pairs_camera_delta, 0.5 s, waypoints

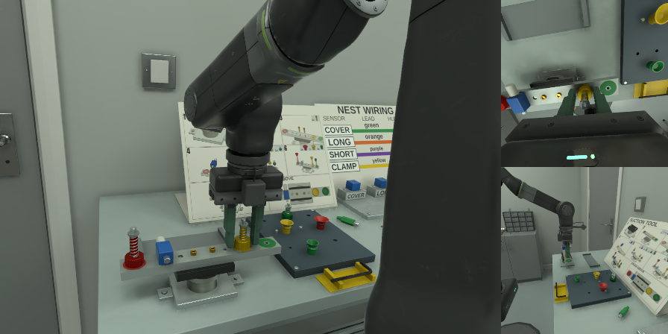R -14 120 564, -7 95 29, 94 -3 34, 33. Base. Camera 364, 7 -95 -29

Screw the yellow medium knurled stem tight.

position x=+0 y=+0 z=+0 rotation rx=-1.8 ry=+23.3 rz=+7.0 grip=-33 | base forward=+0 left=+0 turn_left=+0.0
